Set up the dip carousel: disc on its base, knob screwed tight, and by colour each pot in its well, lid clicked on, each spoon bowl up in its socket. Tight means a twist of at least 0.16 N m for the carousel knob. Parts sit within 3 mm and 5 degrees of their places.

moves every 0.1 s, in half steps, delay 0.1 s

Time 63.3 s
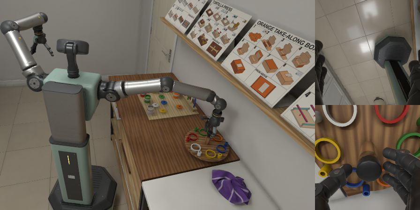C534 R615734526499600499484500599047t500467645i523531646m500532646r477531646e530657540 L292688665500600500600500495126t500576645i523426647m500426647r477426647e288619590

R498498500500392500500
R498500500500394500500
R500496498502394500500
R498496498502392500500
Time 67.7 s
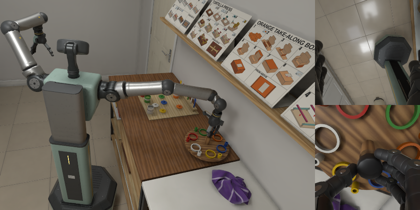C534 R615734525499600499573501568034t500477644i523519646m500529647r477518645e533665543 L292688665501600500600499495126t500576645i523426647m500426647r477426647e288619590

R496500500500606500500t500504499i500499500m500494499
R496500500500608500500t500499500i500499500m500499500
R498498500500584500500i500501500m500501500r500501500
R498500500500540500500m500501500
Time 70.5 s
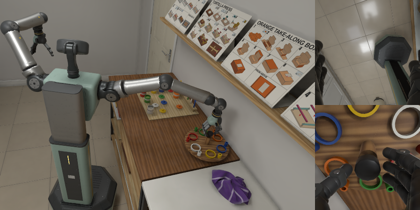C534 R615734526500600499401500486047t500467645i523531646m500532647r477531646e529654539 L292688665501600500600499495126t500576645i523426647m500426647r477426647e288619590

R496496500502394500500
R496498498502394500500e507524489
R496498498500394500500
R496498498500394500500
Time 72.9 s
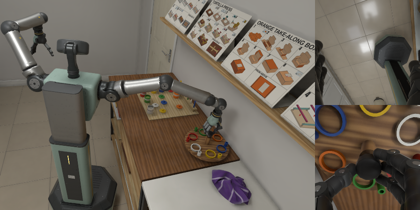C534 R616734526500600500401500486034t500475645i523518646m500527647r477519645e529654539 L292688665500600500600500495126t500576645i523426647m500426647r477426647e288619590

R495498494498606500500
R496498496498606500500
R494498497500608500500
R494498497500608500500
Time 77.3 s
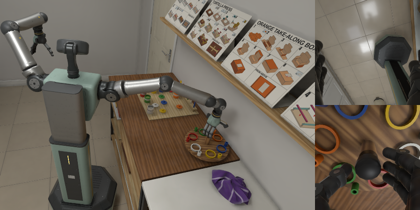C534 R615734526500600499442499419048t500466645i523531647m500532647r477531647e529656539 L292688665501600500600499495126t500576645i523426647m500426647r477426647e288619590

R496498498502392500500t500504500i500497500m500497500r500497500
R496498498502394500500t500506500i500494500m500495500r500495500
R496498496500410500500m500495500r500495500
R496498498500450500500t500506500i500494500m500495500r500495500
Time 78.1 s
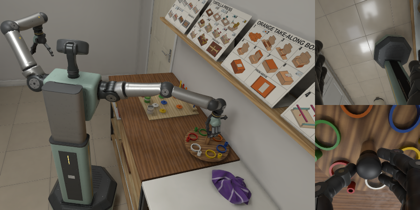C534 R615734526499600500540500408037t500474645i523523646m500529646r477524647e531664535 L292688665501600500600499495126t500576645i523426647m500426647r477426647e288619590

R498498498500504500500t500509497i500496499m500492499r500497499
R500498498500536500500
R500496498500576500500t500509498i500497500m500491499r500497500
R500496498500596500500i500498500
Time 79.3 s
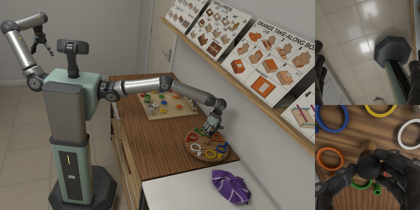C534 R616734526500600500403500476034t500476645i523518645m500527647r477519646e529655539 L292688665500600500600500495126t500576645i523426647m500426647r477426647e288619590

R495498494500602500500
R495498494500602500500i500499500
R495498494500602500500
R493498495500600502500
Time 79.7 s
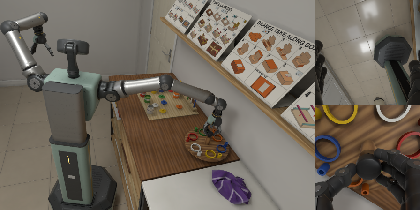C534 R616734526500600500414500551034t500475645i523518645m500527647r477520646e529654539 L292688665500600500600500495126t500576645i523426647m500426647r477426647e288619590

R493498495500602502500
R494498497500602500500
R492498497500600500500e507516507
R494498497500568502500e505512506
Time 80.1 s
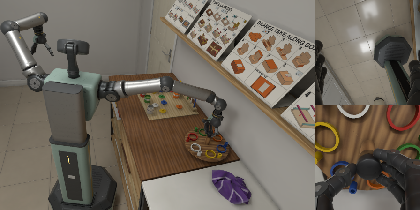C534 R615734526500600500474500596034t500476645i523518645m500527647r477520646e530657539 L293688665500600500600500495126t500576645i523426647m500426647r477426647e288619590

R494498499500526502500
Rt500506498i500501500
R496498498500498500500
Rt500507498m500491498
R494498499500504500500t500515495i500495499m500486497r500495499
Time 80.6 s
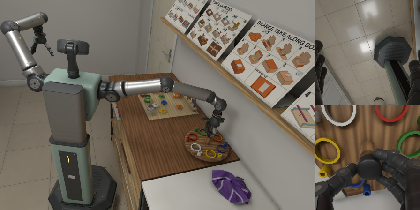C534 R615734525499600499495500600034t500476645i523518645m500528647r477520646e530658540 L292688665500600500600500495126t500576645i523426647m500426647r477426647e288619590

R494498499500512500500t500525489i500490497m500481495r500490497
R496498500500516500500t500528487i500489496m500479494r500489496
R496498500500516500500t500528487i500489496m500476493r500491497
R494498501500520500500m500475493r500494498
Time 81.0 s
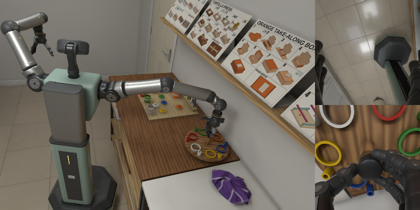C534 R615734525499600499503501600033t500478644i523515645m500528647r477514644e530658540 L292687665500600500600500495126t500576645i523426647m500426647r477426647e288619590

R494498501500524500500
R496498500502522500500
R496498500502514500500
R496498498500500500500
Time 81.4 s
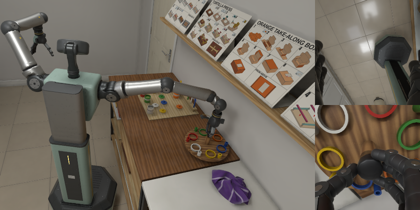C534 R615734525499600500520501598032t500478644i523515645m500528647r477514644e531659540 L292688665500600500600500495126t500576645i523426647m500426647r477426647e288619590

hold
hold
hold
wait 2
R496498500500502500500
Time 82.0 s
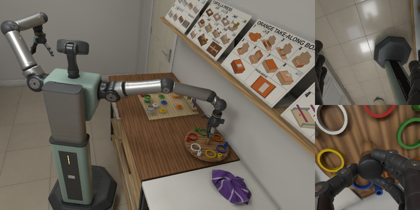C534 R615734525499600500521500598032t500479644i523515645m500529647r477514644e531659540 L292688665500600500600500495126t500576645i523426647m500426647r477426647e288619590

R496498502500506500500
hold
hold
R496496502t500521492i500493498m500480495r500496499
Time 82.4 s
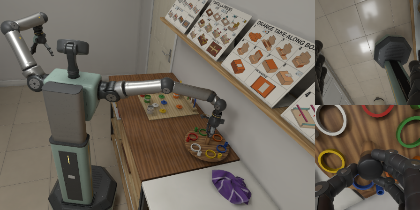C534 R615734525499600500524501597032t500478644i523515645m500529647r477514644e531660540 L292688665500600500600500495126t500576645i523426647m500426647r477426647e288619590

Rt500507498i500498500m500493499r500499500
Rt500499500i500501500m500501500r500501500
R496496500
Rm500501500r500501500
Rt500500499i500501500m500501500r500501500
R496494500t500498500i500504500m500503500r500504500
R496490500t500494500i500512501m500506500r500512501
R496476502t500489500i500516501m500508499r500520501
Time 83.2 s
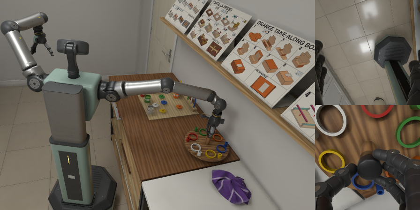C534 R615734525499600499524501597040t500474645i523518645m500532647r477517645e531659541 L292688665500600500600500495126t500576645i523426647m500426647r477426647e288619590

R490464505t500497500i500506501m500499499r500509501
R466470523t500498500i500504501m500500499r500505501
R438484548t500496500i500505501m500503500r500503501
R421492562502496500500t500493500i500509500m500508500r500507500
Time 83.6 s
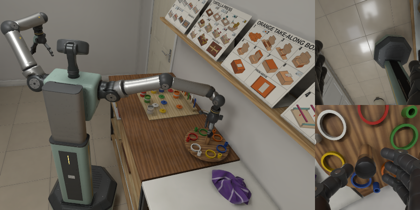C534 R610729530499600500524501597048t500469645i523529646m500535646r477530646e528653541 L292688665500600500600500495126t500576645i523426647m500426647r477426647e288619590

R418498564t500490500i500511500m500510500r500509500
R418504564t500491500i500509500m500508500r500509500
R418508564500498500500m500504500
R420508564500496500500m500501500r500503500e463466471
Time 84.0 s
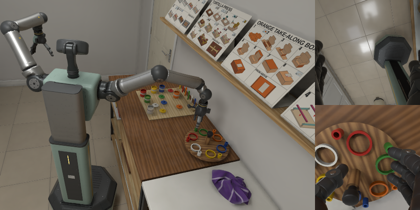C534 R592729544500600500522500598067t500460645i523540647m500545647r477540646e517637532 L292688665501600500600499495126t500576645i523426647m500426647r477426647e288619590

R418506564502496502500m500498500e470472477
R416506564e476480478
R416506564502498502500m500497500
R418508564
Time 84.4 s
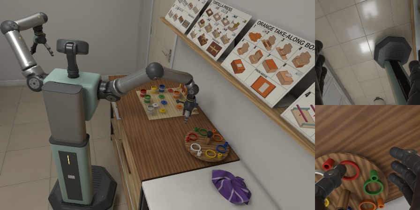C534 R575731559500600500520500598068t500457645i523541647m500544647r477541646e510631526 L292688665500600500600500495126t500576645i523426647m500426647r477426647e288619590

R420508564502498502500e499516472
R419508562e515536464
R418508564500496500500e518532476
R418508564500496500500e514518497
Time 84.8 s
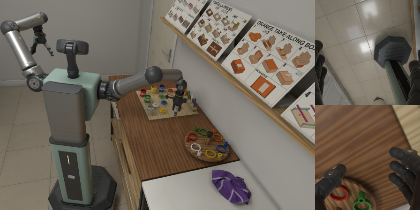C534 R557733573500600501518499598067t500457645i523541647m500542647r477541646e510634519 L292688665501600500600499495126t500576645i523426647m500426647r477426647e288619590

R418508564e513510511
R418506566502498502500
R418508564
R417510562502498502500
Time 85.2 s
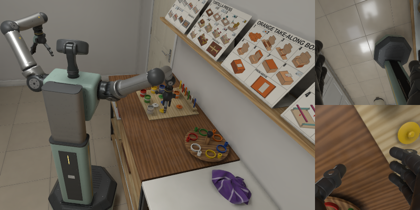C534 R539735588500600501516499599067t500457645i523541647m500542647r477541646e513637520 L292688665501600500600499495126t500576645i523426647m500426647r477426647e288619590

R419510562502496502500
R421512562e523506552
R427516557500498500500e521504558
R444518541e521510548
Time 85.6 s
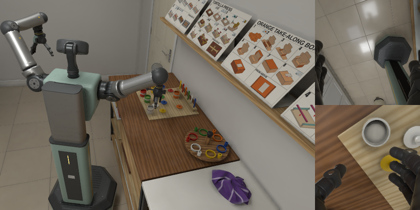C534 R522738602500600501514499599067t500457645i523541647m500542647r477541646e518639529 L292688665500600500600500495126t500576645i523426647m500426647r477426647e288619590

R464516525502498502500
R483510512
hold
R498498498
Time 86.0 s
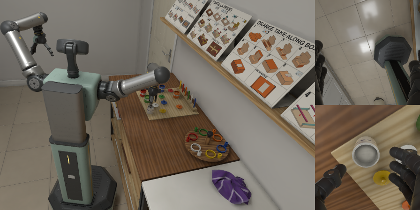C534 R516741607500600502513499599067t500457645i523541647m500542647r477541646e521641536 L292688665501600500600499495126t500576645i523426647m500426647r477426647e288619590

hold
R498500498
R498514496
R495530494t500502500i500498500m500498500r500498500
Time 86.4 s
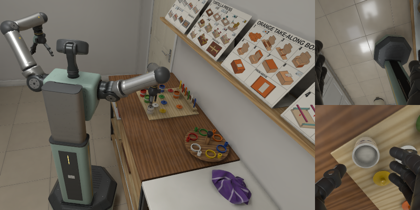C534 R515741607500600502513498599067t500457645i523541647m500542647r477541646e521641536 L292688665501600500600499495126t500576645i523426647m500426647r477426647e288619590

R495544494t500505500i500495500m500495500r500495500
R496550496498502498500m500495500
R498540498t500505500i500495500m500495500r500495500
R500528498t500505500i500495500m500495500r500495500
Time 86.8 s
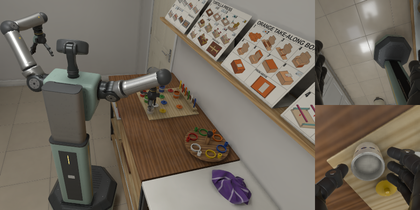C534 R514751606500600501514499599059t500461645i523537647m500538647r477537646e524646539 L292688665501600500600499495126t500576645i523426647m500426647r477426647e288619590

R500512496t500505500i500495500m500495500r500495500
Rt500505500i500495500m500495500r500495500
Rt500505500i500495500m500499500r500495500
Rt500499500i500495500r500495500
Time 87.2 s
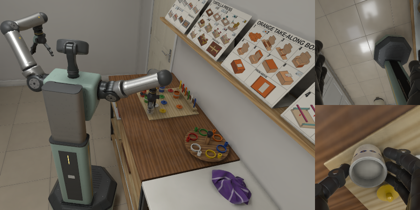C534 R515754606500600501514499599051t500466645i523532647m500534647r477532646e526648540 L292688665501600500600499495126t500576645i523426647m500426647r477426647e288619590

Rt500499500i500495500r500495500
Ri500494500r500495500
Ri500494500r500495500
Ri500494500r500495500
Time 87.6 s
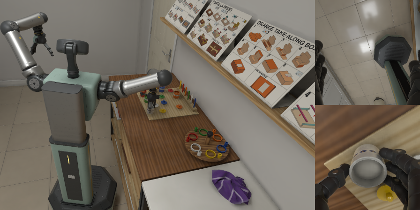C534 R515754606500600501514499599052t500465645i523526647m500535647r477526647e526648540 L292688665501600500600499495126t500576645i523426647m500426647r477426647e288619590

R498498498t500501500i500499500r500499500
Rt500507499i500498499m500497500r500498500
Rt500514497i500495498m500494499r500496498
Rt500517496i500493498m500492499r500493498
Ri500492498
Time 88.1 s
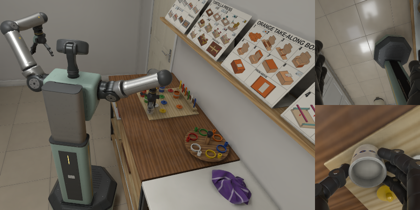C534 R515754606500600501514499599049t500466645i523524647m500533647r477525646e526648540 L292688665501600500600499495126t500576645i523426647m500426647r477426647e288619590

Rt500516496i500491497m500491498r500492498
R500498498
hold
R500498500i500492498
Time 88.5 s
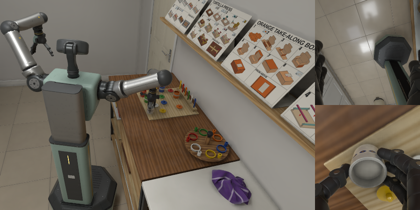C534 R515754606500600501514499599048t500467645i523523646m500533646r477524646e526648540 L292688665501600500600499495126t500576645i523426647m500426647r477426647e288619590

hold
R500498498
hold
R501488494
R505468489
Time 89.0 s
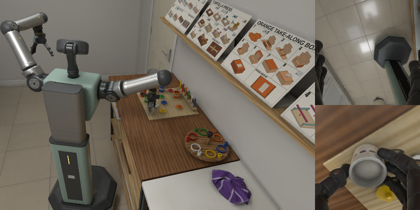C534 R515754607500600501514499599048t500467644i523523646m500533646r477524646e526648541 L292688665501600500600499495126t500576645i523426647m500426647r477426647e288619590

R520454474
R539448448500502500500
R556454429500504500500
R565462420500504500500
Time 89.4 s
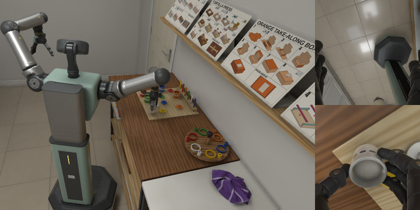C534 R520746601500600501514499599048t500467644i523523646m500533646r477524646e520641532 L292688665501600500600499495126t500576645i523426647m500426647r477426647e288619590

R568470415500504500500
R570476415500506498500e468500435
R570478415500506498500e484526433
R568480415500504500500e483518447
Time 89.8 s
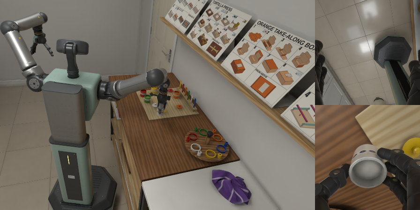C534 R534739583500600502518498598048t500467644i523523646m500533646r477524646e511637516 L292688665501600500600499495126t500576645i523426647m500426647r477426647e288619590

R568482413498504500500e475498466
R568484411498504498500
R568484413500504498500
R570486415500506498500
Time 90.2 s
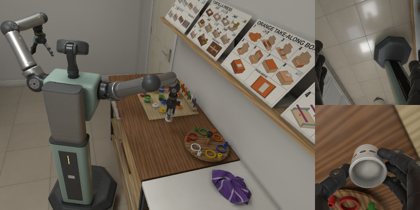C534 R550736564500600502521498598048t500467644i523523646m500533646r477524646e506639507 L292688665501600500600499495126t500576645i523426647m500426647r477426647e288619590

R568490415
R570492413498504498500
R570494411500504498500
R568496413500504498500
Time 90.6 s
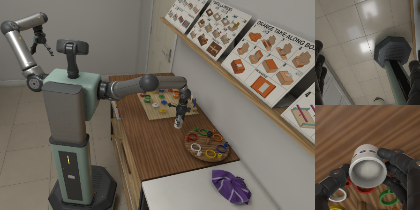C534 R565734546500600502525498597048t500467644i523523646m500533646r477524646e504638506 L292688665501600500600499495126t500576645i523426647m500426647r477426647e288619590

R568498413498506498500
R568500415
R568506415500504498500
R565516418500506498500
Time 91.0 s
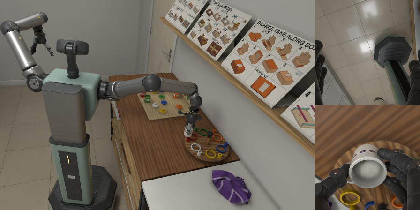C534 R581734527501600502528498596048t500467644i523523646m500533646r477524646e509640509 L292688665501600500600499495126t500576645i523426647m500426647r477426647e288619590

R552524433
R532532457
R514526479
hold
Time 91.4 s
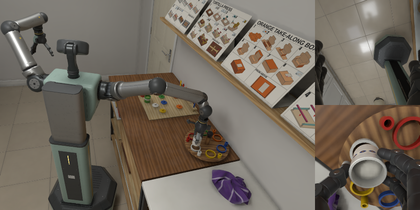C534 R593740513501600502530498595048t500467644i523523646m500533646r477524646e516647513 L293687665500600500600500495126t500576645i523426647m500426647r477426647e288619590

hold
hold
R498498498
hold
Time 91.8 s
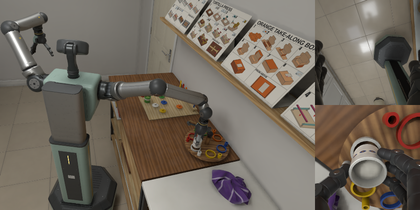C534 R593741512501600501530498595048t500467644i523523646m500533646r477524646e517648513 L292688665501600500600499495126t500576645i523426647m500426647r477426647e288619590

hold
R498498496
hold
hold
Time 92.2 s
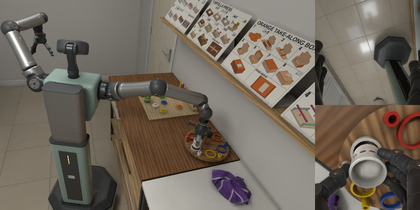C534 R593742512501600501530498595048t500467644i523523646m500533646r477524646e517649513 L292688665500600500600500495126t500576645i523426647m500426647r477426647e288619590

hold
hold
R498500498
R498504498502500500500
R498508496502500502500
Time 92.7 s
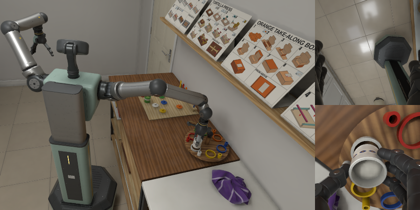C534 R593742512501600501530498595048t500467644i523523646m500533646r477524646e517649513 L292688665501600500600499495126t500576645i523426647m500426647r477426647e288619590

R498508496
R498508498
R498508498
R498508498
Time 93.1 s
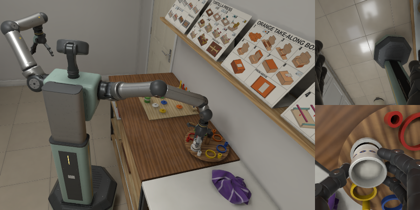C534 R593744512501600502530498595048t500467644i523523646m500533646r477524646e518650513 L292688665500600500600500495126t500576645i523426647m500426647r477426647e288619590

R498508498
R498508498
R498508498
R498508498
